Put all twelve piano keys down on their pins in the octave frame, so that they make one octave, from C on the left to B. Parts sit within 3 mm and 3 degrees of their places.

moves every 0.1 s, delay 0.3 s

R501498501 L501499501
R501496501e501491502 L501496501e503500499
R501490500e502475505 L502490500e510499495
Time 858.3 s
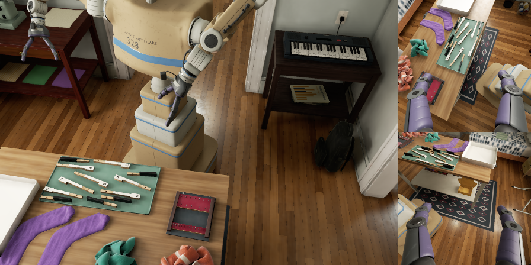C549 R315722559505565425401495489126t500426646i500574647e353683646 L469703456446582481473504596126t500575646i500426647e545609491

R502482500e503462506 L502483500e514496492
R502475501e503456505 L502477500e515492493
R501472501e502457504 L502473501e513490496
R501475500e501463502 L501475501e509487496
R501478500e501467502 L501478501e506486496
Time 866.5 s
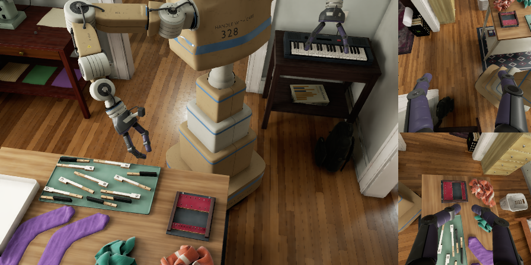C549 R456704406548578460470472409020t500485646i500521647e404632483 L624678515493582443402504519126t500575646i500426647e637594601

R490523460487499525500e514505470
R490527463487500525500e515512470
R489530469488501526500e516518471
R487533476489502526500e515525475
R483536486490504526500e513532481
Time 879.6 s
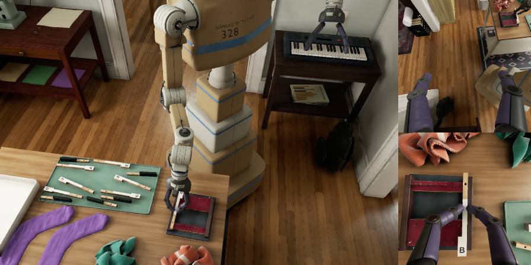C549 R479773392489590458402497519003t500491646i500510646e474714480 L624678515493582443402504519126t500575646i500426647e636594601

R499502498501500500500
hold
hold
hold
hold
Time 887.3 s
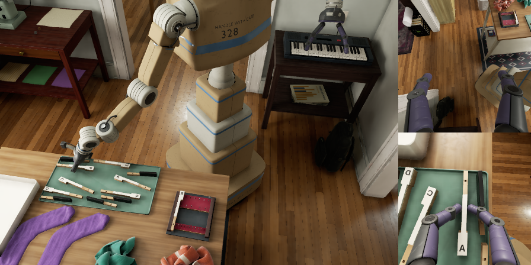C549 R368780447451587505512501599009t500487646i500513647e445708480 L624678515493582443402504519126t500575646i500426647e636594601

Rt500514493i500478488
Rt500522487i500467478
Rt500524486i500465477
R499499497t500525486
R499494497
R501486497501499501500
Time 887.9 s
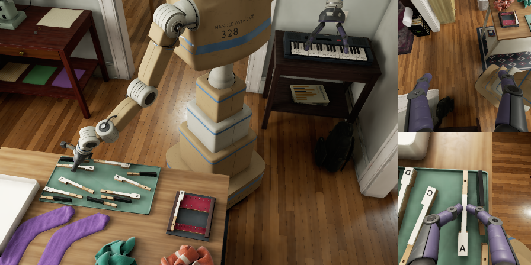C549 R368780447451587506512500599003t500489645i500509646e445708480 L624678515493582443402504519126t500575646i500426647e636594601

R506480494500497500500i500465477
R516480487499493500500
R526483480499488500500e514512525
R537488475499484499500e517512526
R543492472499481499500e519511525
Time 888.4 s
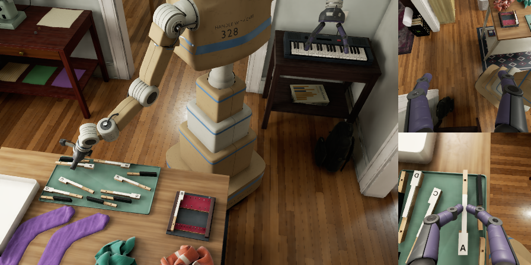C549 R370774446450587504510501600003t500490645i500509646e446709482 L624678515493582443402504519126t500575646i500426647e636594601

R545496471499481499500e519509521
R547498470499481499500e517507519
R547499471499481499500e516506518
R548500472499480499500e514505516
R548501473500481499500
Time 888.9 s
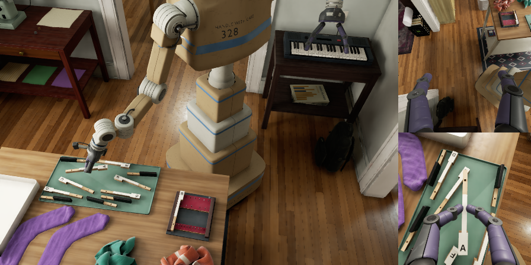C549 R389767434452587488482503598003t500490645i500509646e454714491 L624678515493582443402504519126t500575646i500426647e636594601

R549501473500481500500
R548502475500481500500
R550502475500481500500
R550502476500481500500
R550502476500481500500e502500504
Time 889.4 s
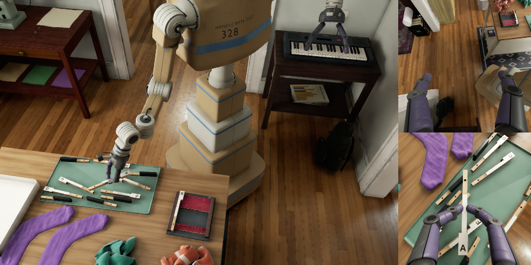C549 R415765419459587472449504586003t500490645i500509646e460716494 L624678515493582443402504519126t500575646i500426647e636594601

R550503478501481500500
R550503479501481500500
R548503481501482500500
R548503481500483501500
R544503483500484501500
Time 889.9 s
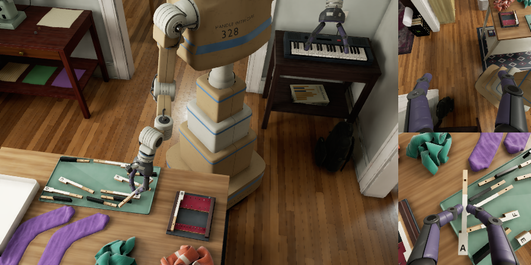C549 R443766407470587460423502563003t500490645i500509646e464716493 L624678515493582443402504519126t500575646i500426647e636593600

R541504484500485501500
R536504486501487501500
R531504488501489501500e502500495
R527505490500490500500e502500497
R523506492500491500500
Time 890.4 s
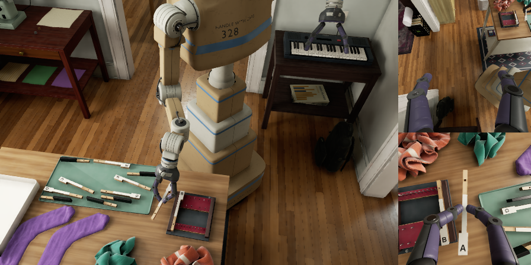C549 R469766399482587453407500537003t500490645i500509646e470716489 L624678515493582443402504519126t500575646i500426647e636593601

R517506493500493500500
R512508495500495500500
R506508496
R501507497
hold
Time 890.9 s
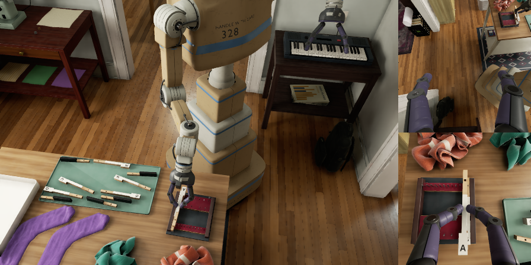C549 R483768394489587452402499521003t500490645i500509646e473716485 L624678515493582443402504519126t500575646i500426647e636593601

hold
R499502498
hold
hold
R499503497501501501500
R499504497502502501500
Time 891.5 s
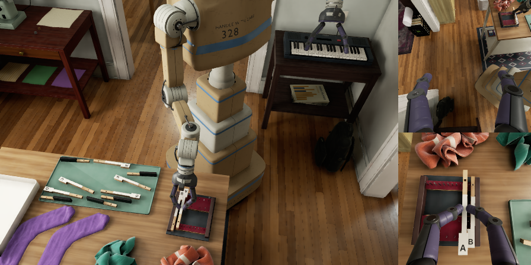C549 R485770394490587451402499518003t500490645i500509646e475716485 L624678515493582443402504519126t500575646i500426647e636593601

R499505497501502501500
R499506498
R499507499
R498506498500499500500
R498505498501499500500
R499504498502499500500
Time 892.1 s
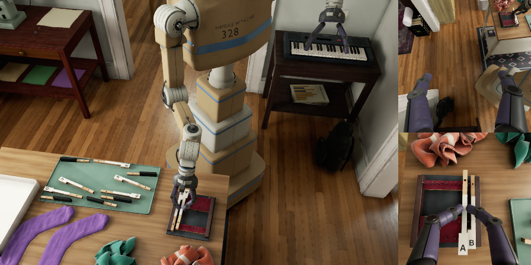C549 R485772394488587453402497521003t500490645i500509646e475715483 L624678515493582443402504519126t500575646i500426647e636594601

hold
hold
hold
Rt500513494i500481491
R499503498t500500499i500499500
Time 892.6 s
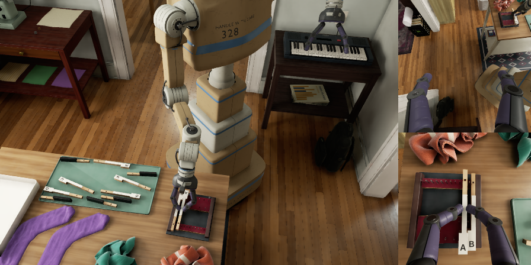C549 R485773394488588454402497519003t500490645i500509646e476715483 L624678515493582443402504519126t500575646i500426647e636594601

Rt500498500i500502500
R499502497t500496500i500503500
R499501497t500494500i500506499
R499500498t500494501i500506500
R499497498t500497501
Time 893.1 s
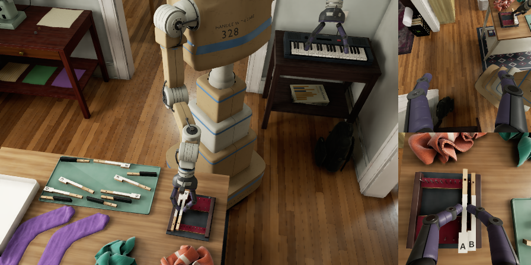C549 R485774394488588454402497519007t500488645i500511647e476715483 L624678515493582443402504519126t500575646i500426647e636594601

R498493498
R495485498500502500500
R491480499500505499500
R484482500500510498500
R478489501500515498500
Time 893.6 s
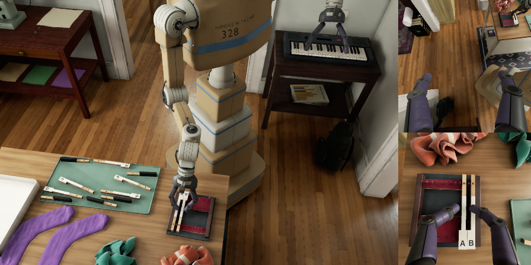C549 R485772394488588454402497519019t500482646i500517646e475715483 L624678515493582443402504519126t500575646i500426647e636594601

R473494501500518498500
R471498501500519497500
R470500501500519497500
R470502501499519497500
R470503501499519497500e484497497
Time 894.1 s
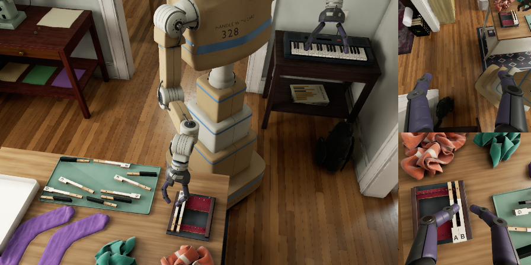C549 R476763395482588456408501539019t500482646i500518646e470715482 L624678515493582443402504519126t500575646i500426647e636593601

R469504502499520498500
R469504502500520498500
R470504503500520498500
R471504502500519499500
R472505502500519499500
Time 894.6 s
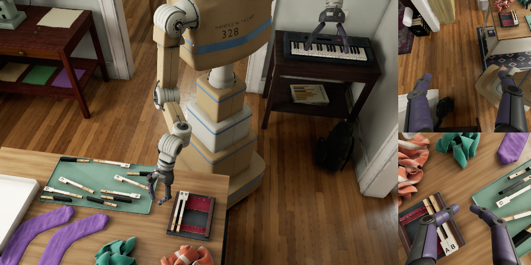C549 R460763398473589463427507568019t500482646i500518646e467714480 L624678515493582443402504519126t500575646i500426647e636593601

R471506503500520499500
R471506503501520500500
R473506503502519500500
R473506503502519501500
R474507503502520501500
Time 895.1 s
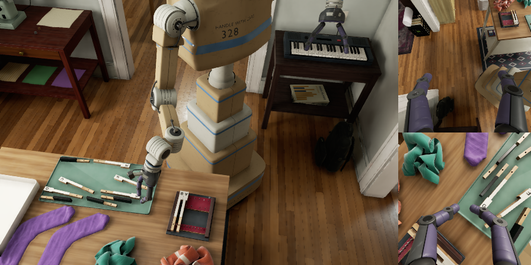C549 R445764401465590474457509590019t500482646i500518646e465712475 L624678515493582443402504519126t500575646i500426647e636594601

R474507502503519501500
R476507502503517502500
R479507501503516502500e495491486
R483507501503514501500
R484508501503512501500
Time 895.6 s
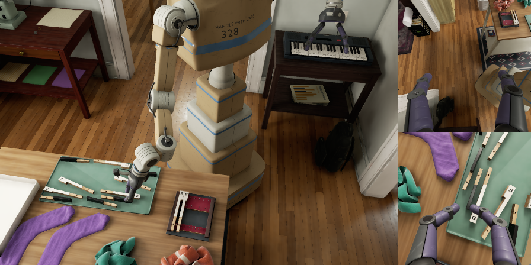C549 R432766404458590491491506599019t500482646i500518646e464708466 L624678515493582443402504519126t500575646i500426647e636594601

R487510500503509502500
R490512499502507501500
R495511497
R497510497
R498507497
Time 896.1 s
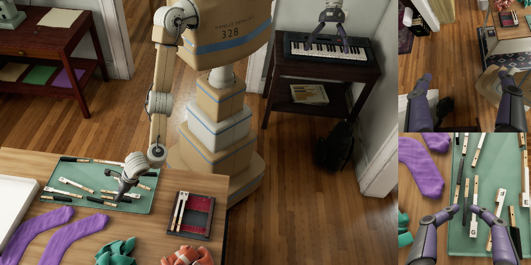C549 R423769407455589506514501599019t500482646i500518646e464702458 L624678515493582443402504519126t500575646i500426647e636594601

hold
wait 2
R499503497
R499502497
R499502498
hold
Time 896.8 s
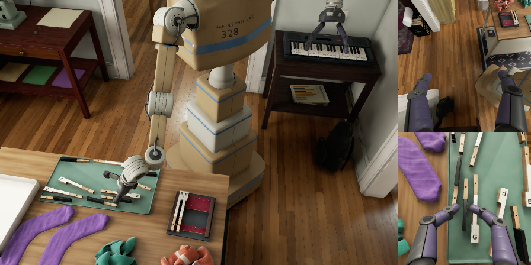C549 R422772407456589507517501598019t500482646i500518646e464701456 L624678515493582443402504519126t500575646i500426647e636594601

R499503497
hold
Rt500501500
R499504497501501501500t500505498i500494498
R499507498t500502500i500497500
R499509498t500505499i500492498
R499510497t500499501i500502501
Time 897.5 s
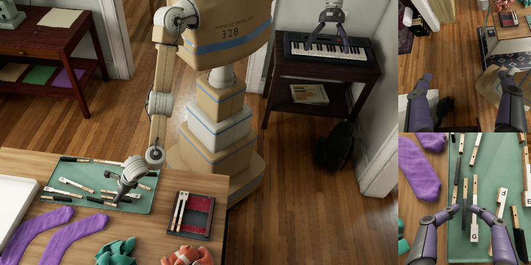C549 R422772407456589507517501599019t500482646i500518646e464701456 L624678515493582443402504519126t500575646i500426647e636594601

R499511497t500504499i500494498
R499511496t500498501i500503502
R499510496i500502501
R498508496
R498506497
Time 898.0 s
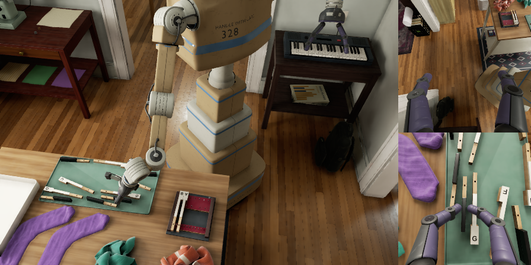C549 R422775408455589508518500598010t500486645i500513645e465700455 L624678515493582443402504519126t500575646i500426647e636594601

hold
R499504496
R499504496
hold
hold
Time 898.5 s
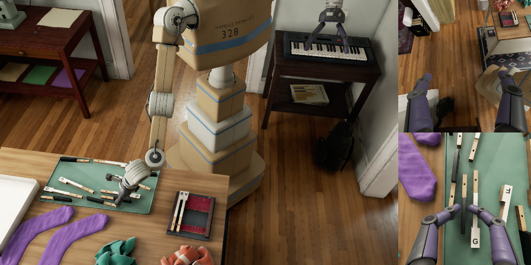C549 R422778408455589508518500598013t500485646i500515646e466700455 L624678515493582443402504519126t500575646i500426647e636594601

Rt500506500i500495500
hold
Rt500506500i500495500
Rt500502499i500498499
Rt500511495i500484493
Rt500520489i500471483
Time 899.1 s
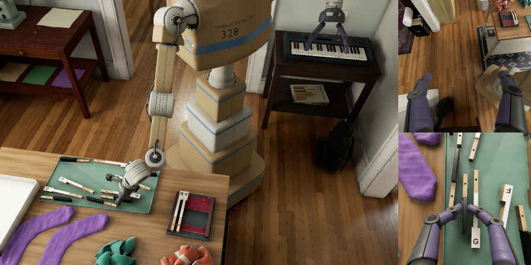C549 R422778408455589508518500598006t500489647i500512647e466700454 L624678515493582443402504519126t500575646i500426647e636594601

Rt500525485i500464476
hold
R498501496t500525485
R498498496t500524486
R499491497500499500500i500464477
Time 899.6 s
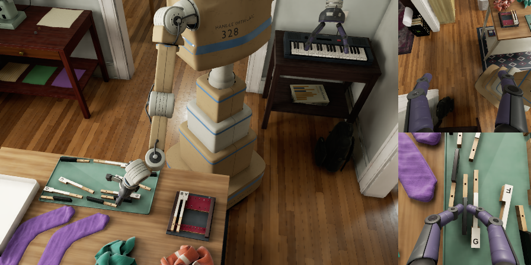C549 R422778408455589508518500598002t500491645i500510646e466700454 L624678515493582443402504519126t500575646i500426647e636594601

R501483497500498500500
R505480496500495500500
R511482494499490500500e491512519
R517486492498485499500
R520492492497483499500e487514525
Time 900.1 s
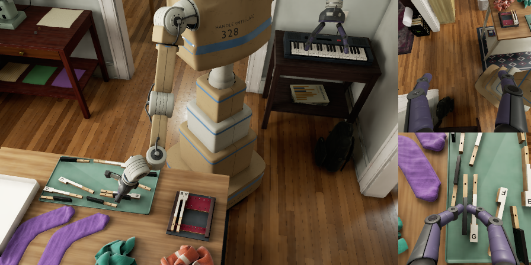C549 R423771407455589506516501599002t500491645i500510646e465701457 L624678515493582443402504519126t500575646i500426647e636594601

R521495492497482499500e487512524
R522498492498481500500e489510522
R522499491499481500500
R523500491499480500500
R522500491499480500500
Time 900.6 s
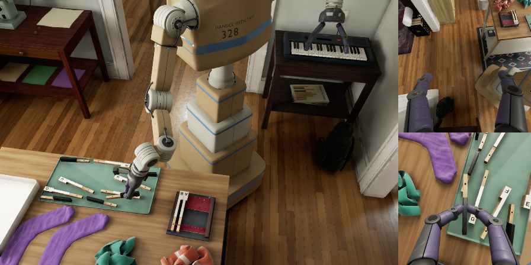C549 R433764404457590489487506599002t500491645i500510646e461707467 L624678515493582443402504519126t500575646i500426647e636594601

R522501491499481501500
R523502491499482501500
R524502492500481501500
R525502492500480502500
R525502492500480502500
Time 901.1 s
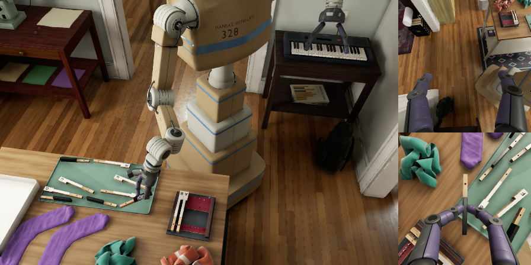C549 R446763401463589473453507588002t500491645i500510646e462711474 L624678515493582443402504519126t500575646i500426647e636594601

R524503492500481502500
R525503492500481502500
R525503492500481502500
R524503493500482503500
R522503493499483503500
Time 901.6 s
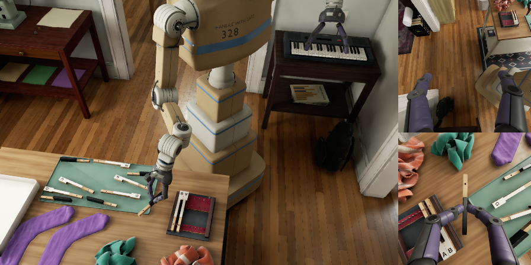C549 R461763398471588462425504566002t500491645i500510646e465714479 L624678515493582443402504519126t500575646i500426647e636594601

R522504494500484502500
R520504494500485501500e498501507
R517504494500487501500e498501507
R514505495499489501500
R512505496499490501500
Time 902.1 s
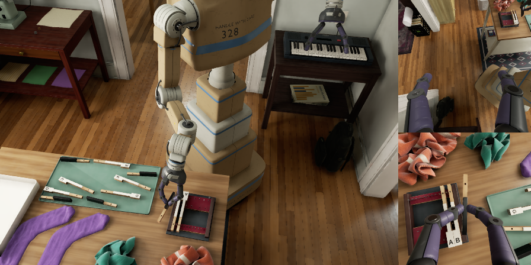C549 R474764395481587454408500539002t500491645i500510646e469715483 L624678515493582443402504519126t500575646i500426647e636594601

R510506497500492501500
R507508497500494500500
R504509497500496500500
R501508497
hold
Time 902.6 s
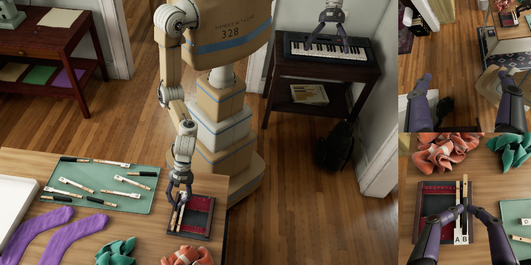C549 R481766394488586451402498522002t500491645i500510646e471715485 L624678515493582443402504519126t500575646i500426647e636593601

R499503498
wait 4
R499502497
R498502496
hold
hold
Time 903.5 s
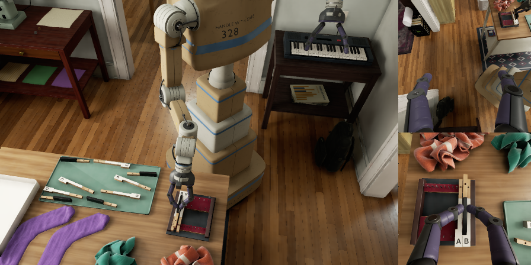C549 R482768394489586450402499519002t500491645i500510646e472716485 L624678515493582443402504519126t500575646i500426647e636593601

hold
R498503497500499501500
R498505496500498502500
R499506497499499502500
R499507498
R500507498500501500500
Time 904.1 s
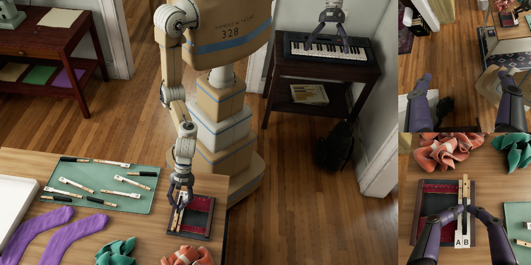C549 R482768393489586450402498519002t500491645i500510646e473715485 L624678515493582443402504519126t500575646i500426647e636593601

R500507498
R500507498501501500500
R499507498502500500500
R499507497503500500500
R498507497503500500500
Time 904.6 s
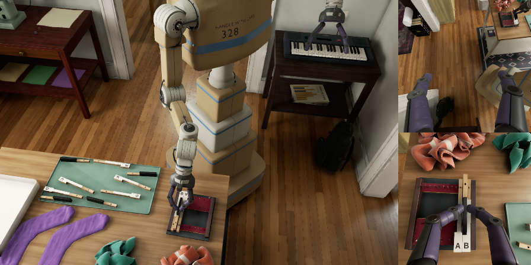C549 R482771393488586450402497519002t500491645i500510646e473715485 L624678515493582443402504519126t500575646i500426647e636593601

hold
hold
R498500497501500500500
R499496497502500500500
R499495497503499500500
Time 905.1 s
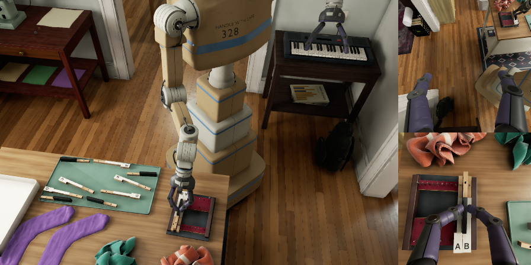C549 R482773393488587453402496519002t500491645i500510646e474715483 L624678515493582443402504519126t500575646i500426647e636593600

R499496498503499500500
hold
hold
R499504498500501500500
R499506498501502500500
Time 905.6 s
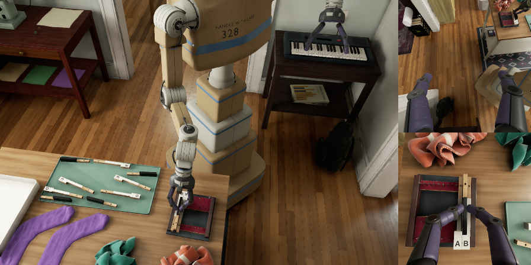C549 R482770393488589456402496517002t500491645i500510646e474715482 L624678515493582443402504519126t500575646i500426647e636593600

R500507498502501500500
R499507497502500500500
R499507497502500500500
R499505498502500499500
R499504498
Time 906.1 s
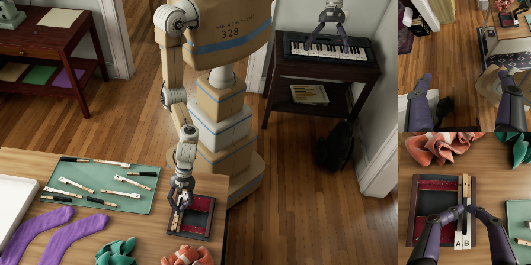C549 R482772393488589457402496519002t500491645i500510646e474714481 L624678515493582443402504519126t500575646i500426647e636593601

R499503498501500500500
hold
R499502498
Rt500518491i500471484
R499503498t500506498i500489496
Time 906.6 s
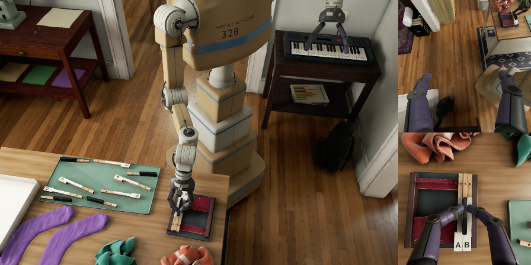C549 R482773393489591459402496519002t500491645i500510646e475714480 L624678515493582443402504519126t500575646i500426647e636593601

Rt500499500i500501500
Rt500497500i500503500
Rt500495500i500504500
Rt500491500i500505499
R499501498t500490501i500506500
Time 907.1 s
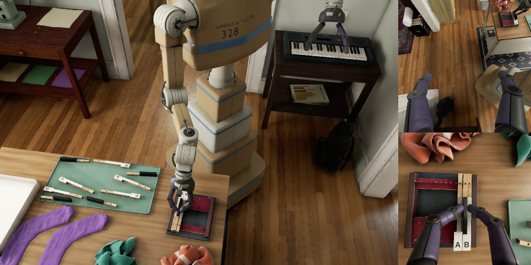C549 R482773393488591460402496519006t500490645i500513647e475714480 L624678515493582443402504519126t500575646i500426647e636593601

R499497498t500490501i500503500
R498492498t500496501
R495485499500502500500t500501500i500499500
R490479499499505499500t500503500
R482482501498510497500
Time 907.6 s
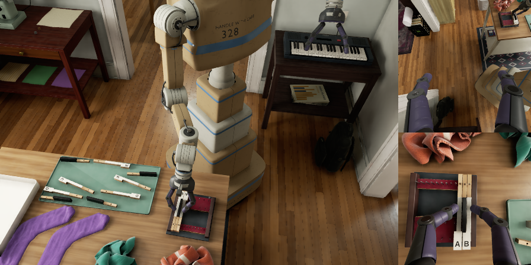C549 R482772393488591460402496519023t500479646i500519646e475714480 L624678515493582443402504519126t500575646i500426647e636593601

R475488504497515495500
R471494505497518495500
R469498506497519495500
R467501506497519495500e488503513
R467502507497520495500
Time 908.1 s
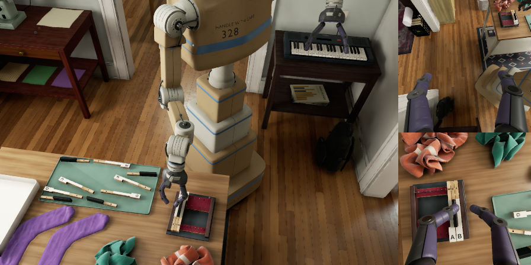C549 R474763395486590458406502535019t500482646i500518646e472715482 L624678515493582443402504519126t500575646i500426647e636593601

R468503506497520495500
R468504506497519495500
R468504507498520496500
R468504507499520497500
R469505508500520498500
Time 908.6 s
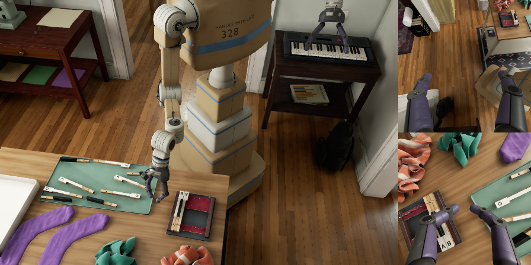C549 R458763400481589459425514565019t500482646i500518646e470716486 L624678515493582443402504519126t500575646i500426647e636594601

R470505507500520499500
R471506507501520500500
R473506507502520500500
R473506506503520501500e475494491
R474506506504520502500
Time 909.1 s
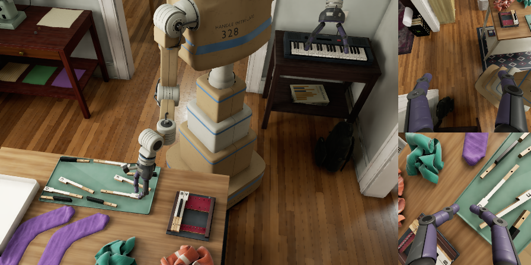C549 R442764405472590466454519587019t500482646i500518646e468716486 L624678515493582443402504519126t500575646i500426647e636594601

R475507506505520502500
R477507505506519502500
R479507503506518503500
R481508503506516503500
R484508502506513502500
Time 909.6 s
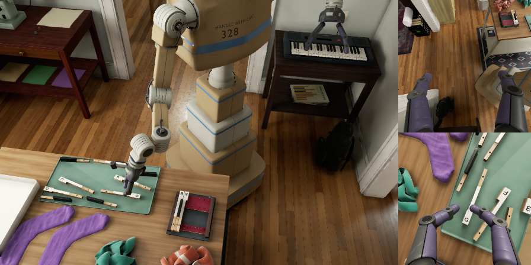C549 R429766410461591484488512598019t500482646i500518646e461712478 L624678515493582443402504519126t500575646i500426647e636594601

R486508502505511502500
R489509500504509502500
R492511499504507502500
R495511498
R497510498501502500500
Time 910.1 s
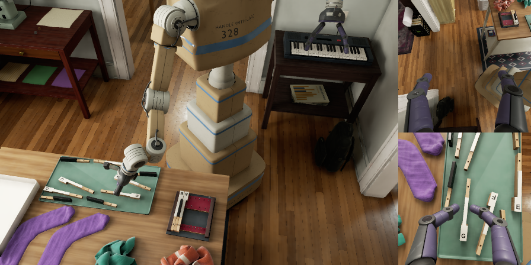C549 R421769413456590503513503599019t500482646i500518646e459707467 L624678515493582443402504519126t500575646i500426647e636594601

hold
hold
hold
hold
hold
